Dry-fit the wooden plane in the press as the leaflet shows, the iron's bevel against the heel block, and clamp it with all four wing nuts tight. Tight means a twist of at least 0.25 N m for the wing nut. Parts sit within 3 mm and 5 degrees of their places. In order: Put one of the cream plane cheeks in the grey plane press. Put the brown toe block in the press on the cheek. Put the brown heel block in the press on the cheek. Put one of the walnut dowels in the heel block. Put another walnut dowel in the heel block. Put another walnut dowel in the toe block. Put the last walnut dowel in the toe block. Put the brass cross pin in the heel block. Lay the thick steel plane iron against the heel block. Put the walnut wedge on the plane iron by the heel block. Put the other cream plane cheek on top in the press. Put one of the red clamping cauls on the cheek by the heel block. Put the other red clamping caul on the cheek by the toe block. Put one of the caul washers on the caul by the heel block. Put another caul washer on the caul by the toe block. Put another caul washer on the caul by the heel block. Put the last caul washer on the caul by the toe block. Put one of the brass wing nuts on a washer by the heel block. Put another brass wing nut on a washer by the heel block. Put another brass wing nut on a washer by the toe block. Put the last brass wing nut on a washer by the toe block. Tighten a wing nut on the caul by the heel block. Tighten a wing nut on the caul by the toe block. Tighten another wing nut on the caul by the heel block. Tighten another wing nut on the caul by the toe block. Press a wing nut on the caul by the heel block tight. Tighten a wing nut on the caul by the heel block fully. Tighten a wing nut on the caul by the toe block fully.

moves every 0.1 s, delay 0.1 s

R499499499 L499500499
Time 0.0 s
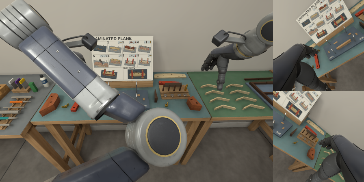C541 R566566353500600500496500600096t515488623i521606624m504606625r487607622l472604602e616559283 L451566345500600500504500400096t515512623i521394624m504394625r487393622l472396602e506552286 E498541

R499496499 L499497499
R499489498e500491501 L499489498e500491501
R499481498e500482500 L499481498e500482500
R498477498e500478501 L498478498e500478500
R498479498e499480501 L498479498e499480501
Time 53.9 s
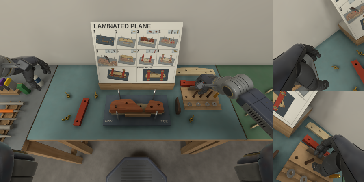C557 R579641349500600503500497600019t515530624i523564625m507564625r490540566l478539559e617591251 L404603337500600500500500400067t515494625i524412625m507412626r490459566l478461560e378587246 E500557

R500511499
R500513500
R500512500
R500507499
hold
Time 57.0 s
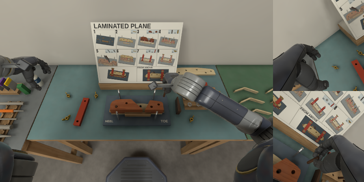C557 R530628340500600503500497600001t515539624i524555625m506554625r490542557l478542552e601600282 L405603337500600500500500400067t515494625i524412625m507412626r490459566l478461560e378587246 E500557

R449492489e456501540
R449492489e453499536
R450493490e451497531
R452494490e452495526
R460496490
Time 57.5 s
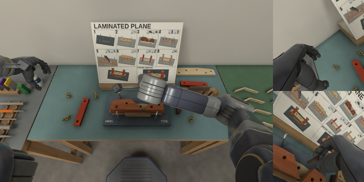C557 R502624334500600503500497600001t515539624i524555625m506554625r490542557l478542552e576601302 L405603337500600500500500400067t515494625i524412625m507412626r490459566l478461560e379587245 E500557

R469499492
R482506495
R494511497
R500508499
hold
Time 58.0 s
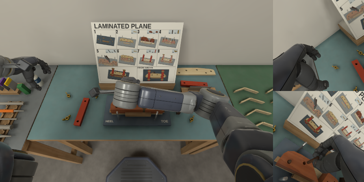C557 R488626331500600503500497600001t515539624i524555625m506554625r490542557l478542552e563601307 L405604337500600500500500400067t515494625i524412625m507412626r490459566l478461560e379587245 E500557

hold
hold
R498503497502500500500
R497507495504500500500
R498507496t500506498r500501499
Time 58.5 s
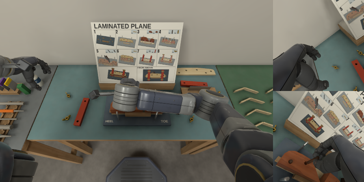C557 R487628331500600505500495600001t515539624i524555625m506554625r490542557l478542552e562601306 L405604337500600500500500400067t515494625i524412625m507412626r490459566l478461560e379587245 E500557

R500506498
R501507499
R502509499e504501498
R501511499e504501498
R501513500e503504496
